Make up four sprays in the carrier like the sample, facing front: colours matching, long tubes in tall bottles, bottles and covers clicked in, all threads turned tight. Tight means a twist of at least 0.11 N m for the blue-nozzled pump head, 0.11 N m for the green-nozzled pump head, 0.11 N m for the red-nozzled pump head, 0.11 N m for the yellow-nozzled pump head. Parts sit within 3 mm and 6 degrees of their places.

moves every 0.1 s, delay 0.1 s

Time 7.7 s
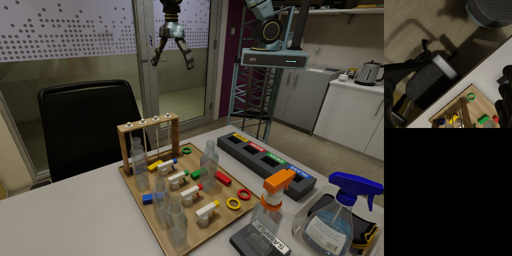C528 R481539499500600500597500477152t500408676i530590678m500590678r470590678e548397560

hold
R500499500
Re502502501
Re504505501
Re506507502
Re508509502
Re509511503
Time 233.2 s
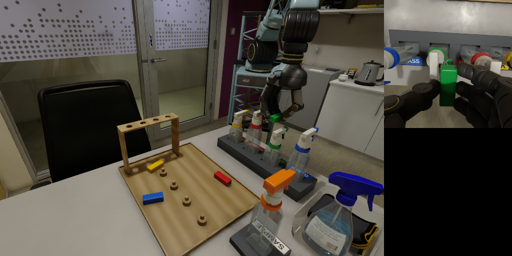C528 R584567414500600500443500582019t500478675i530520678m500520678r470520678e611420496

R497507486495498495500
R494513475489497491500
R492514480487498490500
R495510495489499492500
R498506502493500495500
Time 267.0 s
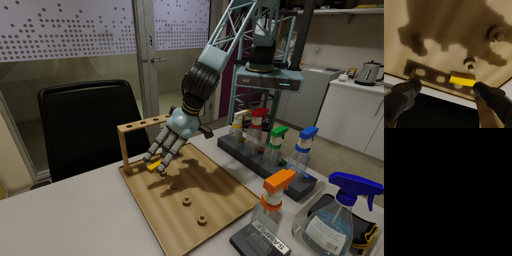C528 R487600402467593519445498416078t500448676i530623659m500549678r470618663e566463456

R475512493501510504500
R481509495501507503500
R490504497
R496501499500501501500
hold
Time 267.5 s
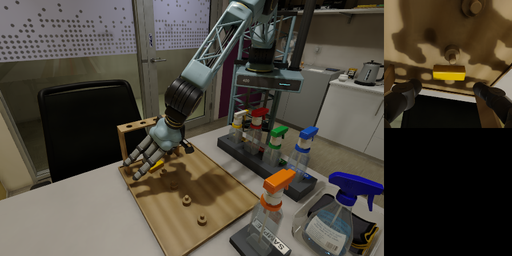C528 R476605400466591526434497425078t500448676i530623659m500549678r470619662e562473451

hold
R495515504
R490528509
R489530509
R492520506
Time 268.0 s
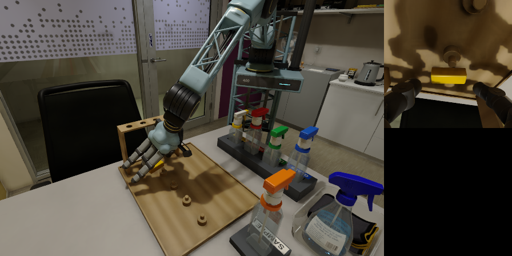C528 R474613402466590526434497425078t500448676i530623659m500549678r470619662e559478450

R497509503
R499503501
hold
Rt500503500i500502498m500497500
R500500500t500507500m500493500
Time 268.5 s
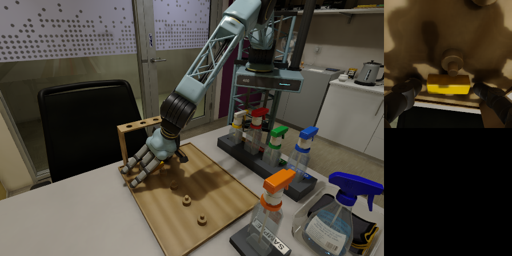C528 R472616403466591526434497425077t500448676i530623659m500549678r470619662e558480449

Rt500510500m500490500
Rt500512500m500488500
Rt500512500m500489500
Rt500502499i500502498m500496499r500505495
Rt500504499i500499500m500491498r500503498
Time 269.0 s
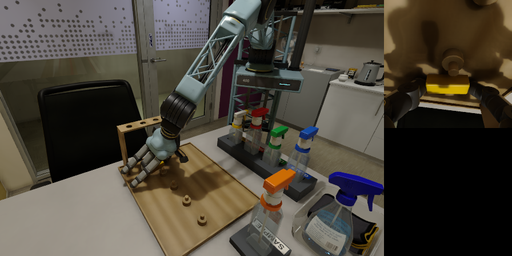C528 R472616403466591526434497425060t500457677i530622659m500540679r470619662e558480449

Rt500507498i500495504m500486496r500498501
Ri500492506r500495504
Rt500510498i500493505m500486497r500492506
Ri500495503r500492506
Ri500499501r500492505
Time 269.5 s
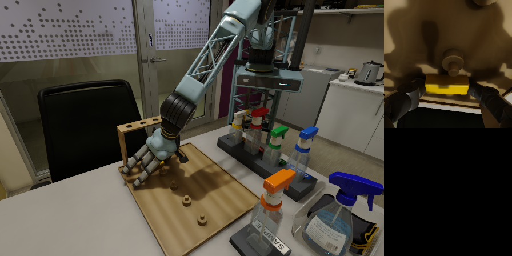C528 R472616403466591526434497425059t500457676i530607671m500539678r470613667e558480449

Rr500493505
R503493498500499500500i500503498r500493504
R509481495r500494504
R520470493500496500500r500498501
R531465494500491500500r500498501
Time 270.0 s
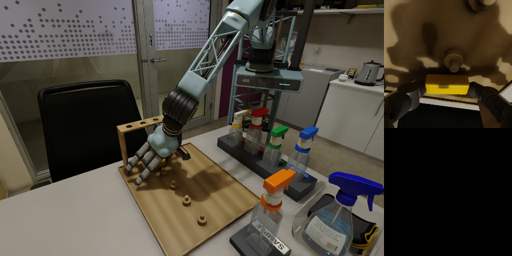C528 R476609401465591524436496423058t500457676i530606672m500539678r470604673e562474451

R541473497500485500500
R546487500500482500500
R548504503501480500500r500498501
R549518504501479500500
R546525504501481500500
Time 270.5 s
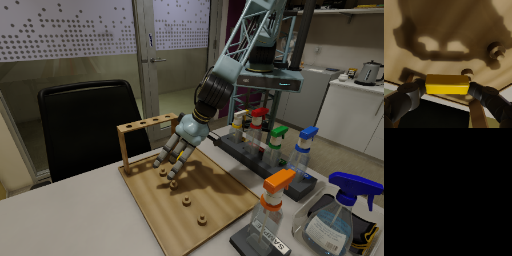C528 R500606401459590512465496406058t500457676i530606672m500539678r470601674e579459455

R538525503500484500500r500498501
R524520501500489499500
R510514501
R501509501
R500506500
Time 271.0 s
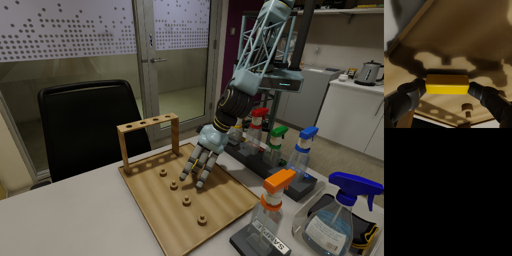C528 R511615402458591505481497402058t500457676i530606672m500539678r470600675e585460452

R500504500
hold
Rt500505499i500501499m500493499
Rt500500501i500501500m500499500
Rt500499500m500501500
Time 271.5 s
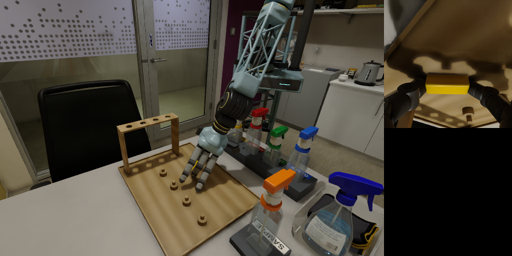C528 R511616402458591505481497402060t500456676i530604673m500540678r470600675e585461452

Rt500499500i500502499
Rt500499500m500501500
Rt500499500i500499501
Rt500495500i500501500m500505500r500502499
Rt500491500i500509493m500510500r500513492
Ri500509494m500508500r500518488
Rt500496500i500512492r500519487
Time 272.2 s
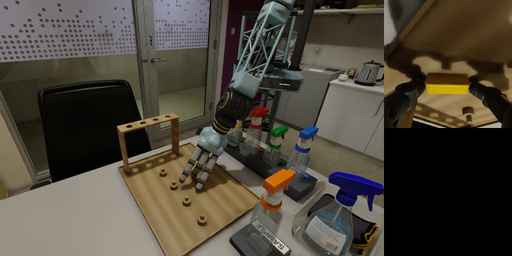C528 R511616402458591505481497402073t500450676i530609669m500547678r470606671e585461452

Ri500512490r500513490
Rt500501500i500508493r500508493
Ri500505496r500504496
Ri500505496r500505496
Rr500505496
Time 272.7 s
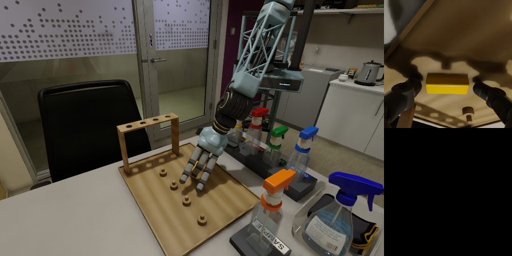C528 R511616402458591505481497402078t500448676i530619662m500549678r470619662e585461452

Ri500505496r500505496
hold
R500494500
R500485500i500502498
R500483500
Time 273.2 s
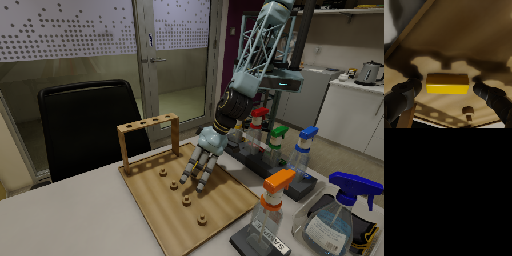C528 R511615402458591505481497402078t500448676i530623659m500549678r470624657e585459453

hold
hold
hold
hold
Rt500498501i500501499m500502501r500498502
Rt500488503i500493505m500512502r500491507
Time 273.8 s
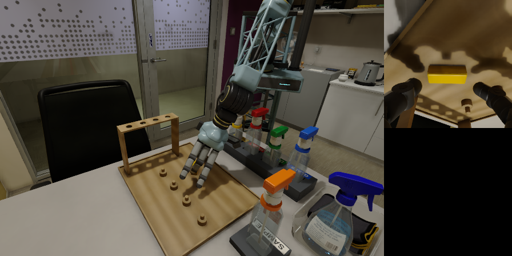C528 R511611402458591505481497402078t500448676i530623659m500549678r470625657e585457454

Rt500478504i500481513m500521503r500479515
Rt500468501i500478514m500534500r500473517
Rt500471498i500477512m500531498r500474514
hold
Rt500488497i500494501
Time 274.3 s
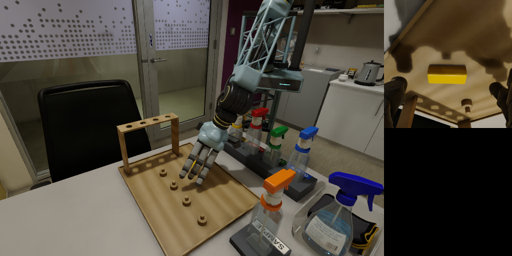C528 R511611402458591505481497402146t500416679i530594678m500586679r470596676e585457454

Rt500494498
hold
R500499500500499500500t500502499i500497500m500497500r500495501
R500499501500496499500t500506500i500493500m500493500r500492501
R500498501499494499500t500509500i500490500m500491500r500489501
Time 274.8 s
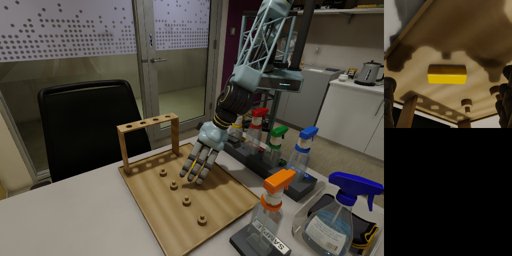C528 R511611402458591505482497402152t500410676i530589678m500588679r470588678e584457455

R500498501499493498500t500510499i500490499m500490499r500489499
R500498500500492498500t500509499i500490499m500490499r500490499
R499498500500491497500t500508499i500490499m500490499r500490499
R499499500500490497500t500507500i500489500m500490500r500490500
R499498501500490497500t500507500i500489500m500489500r500490500
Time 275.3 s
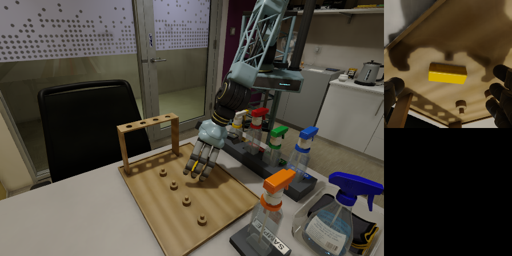C528 R511610402461592499496497400126t500423676i530572678m500572678r470572678e579453459

R500498501500489497500t500507500i500488500m500488500r500489500
R499497501500489497500t500508500i500488500m500488500r500489500
R499498501500489496500t500508499i500488500m500488500r500488500
R499498500501488496500t500509499i500488500m500488500r500488500
R499498501501488496500t500509500i500488500m500488500r500488500
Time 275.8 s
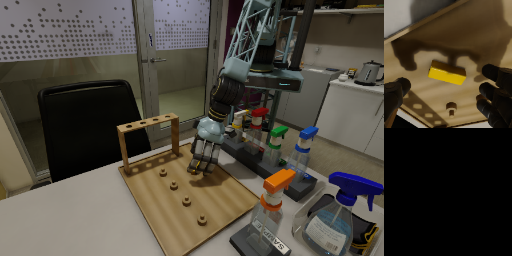C528 R511610402468594492516497401099t500433676i530555678m500555678r470555678e569450465

R500497500500489497500t500510500i500488500m500488500r500488500
R499498500500489497500t500510500i500488500m500488500r500488500
R499498500501488496500t500511500i500488500m500488500r500488500
R499498501502488496500t500510500i500488500m500488500r500488500
R499498501501489497500t500511500i500495500m500495500r500495500
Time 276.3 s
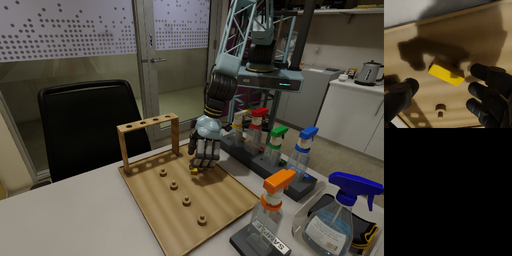C528 R511608402475596488537498407068t500446676i530538678m500538678r470538678e557448473

R500498500501489497500t500511500i500495500m500495500r500495500
R500498500502488497500t500512500i500497500m500497500r500497500
R499498501502488497500t500512500
R500498500502488497500t500501500i500499500m500499500r500499500
R499498500502489497500t500503500i500497500m500497500r500497500
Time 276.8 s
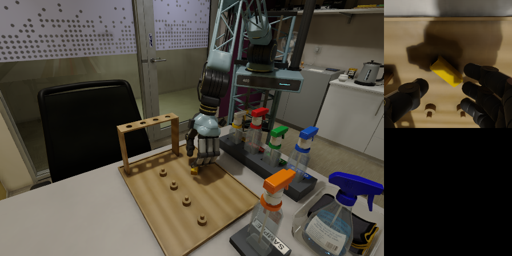C528 R511607403482598487556499417046t500461676i530531678m500531678r470531678e547449479

R499498500502489497500i500499500m500499500r500499500
R499498500502488497500t500505500
R499498500502488497500t500505500i500501500e479506514
R499499500502489497500t500501500
R500499500502489498500t500504499i500499500m500498500r500498500
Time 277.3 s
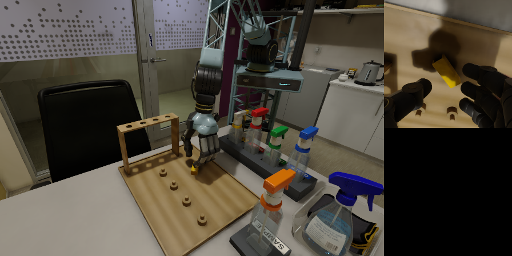C528 R510606403490599488572499431042t500465676i530530678m500530678r470530678e536452486

R500498500502489498500t500502500i500501500m500501500r500501500
R500497500503488498500i500499500m500499500r500499500
R499498500503488498500i500501500m500501500r500501500
R500499500503488498500
R500498500503489498500
